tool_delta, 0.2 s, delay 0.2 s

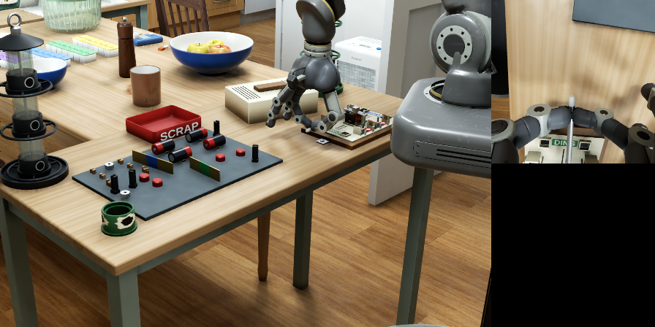R 155 594 1489, -2 100 4, -76 -4 65, 0, tips 0 -14 158, 30 95 176, 0 8 161, -30 95 176. Base. Camera 1403, 0 42 91, 100 -1 0

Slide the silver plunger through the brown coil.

R492498513500499508500t500509495i500500500m500486492r500500500
